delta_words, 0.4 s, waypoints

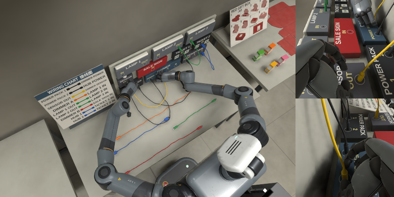R 86 1237 765, -46 61 65, -88 -23 -41, 10, tips 16 28 107, 26 65 109, 6 44 68, -13 41 61. L -122 1090 605, -38 61 70, -76 22 -61, 9, tips 17 -29 108, 26 -64 109, 6 -44 75, -13 -40 67. Base. Camera 1279, 0 90 43, 100 0 0

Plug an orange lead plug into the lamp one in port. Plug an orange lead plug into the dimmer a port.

R right 15 up 20 near 15t501501500i500500500m500500507r500499505 L away 1 tipright 1 open 1t500500500i500500500m500500500r500499500 B500500500
